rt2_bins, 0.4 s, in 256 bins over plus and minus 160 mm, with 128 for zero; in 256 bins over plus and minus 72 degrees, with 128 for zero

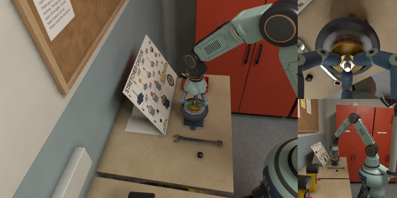R 281 -368 109, 0 -1 -100, -100 -8 0, 21, tips 0 -19 132, 16 9 132, -16 9 132. Base. Camera 499 322 886, -2 -70 -71, -98 14 -11

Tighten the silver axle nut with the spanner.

0 128 128 135 128 128 128 183 128 122 128 133 131 128 123 132 128 128 128 128
